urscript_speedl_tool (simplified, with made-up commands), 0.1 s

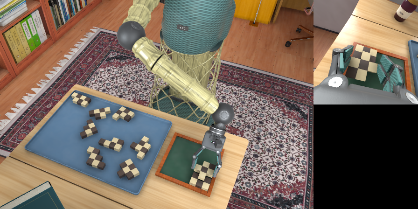R 210 991 562, -27 74 -62, -92 -1 39, 76. Camera 1057, 1 74 67, 100 -2 0

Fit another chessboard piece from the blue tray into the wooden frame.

speedl(in_tool([-0.012, 0.002, 0.015, 0.00, 0.00, 0.00]), a=5)
rq_move(104)
